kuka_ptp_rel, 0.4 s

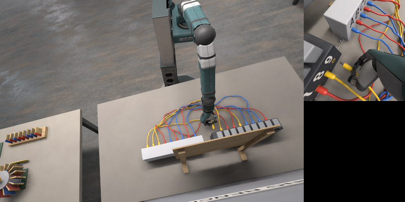R joints 80 70 85 10 102, 189 -589 859, 64 -24 -73, -77 -14 -62, 0, tips 18 36 106, 19 51 108, 7 45 63. Torso joints 817. Base. Camera 3 -947 2004, -18 43 -89, 98 3 -18

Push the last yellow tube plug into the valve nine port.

PTP_REL {A1 0.04, A2 0.66, A3 -1.63, A4 0.98, A5 -0.03}
SET_thumb({thumb_x -1.0, thumb_y -7.3, thumb_z 5.0})
SET_index({index_x -1.7, index_y 6.3, index_z 5.4})
